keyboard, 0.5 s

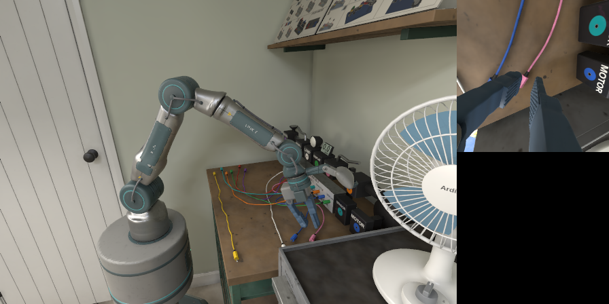R 240 512 664, 31 93 -18, 87 -35 -35, 19. Base. Camera 568, -3 35 94, 100 7 0

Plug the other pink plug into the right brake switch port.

> a1 f7 e8 l1
